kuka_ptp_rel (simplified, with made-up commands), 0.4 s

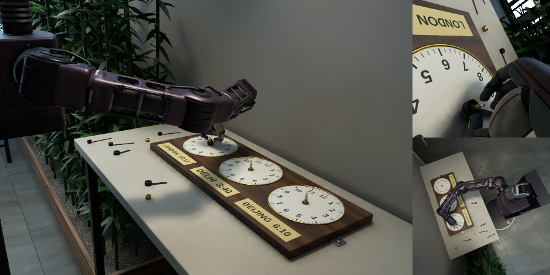R joints 74 26 -77 61 113 -77 -91, 550 -55 37, 12 10 -99, -45 89 4, 10, tips 14 23 91, 15 55 92, 5 37 62, -8 34 56, -18 33 50. Torso joints 642. Base. Camera -82 -966 474, 52 77 -36, 84 -55 3

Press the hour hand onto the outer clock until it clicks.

PTP_REL {A1 0.70, A2 0.13, A3 -1.61, A4 -0.05, A5 1.28, A6 0.74, A7 -0.39}
GRIP(2.8)
SET_thumb({thumb_x 1.1, thumb_y 1.9, thumb_z -1.0})
SET_index({index_x 1.1, index_y -5.6, index_z -1.9})
SET_middle({middle_x 0.0, middle_y -0.1, middle_z -2.1})
SET_ring({ring_x 0.0, ring_y -0.1, ring_z -2.1})
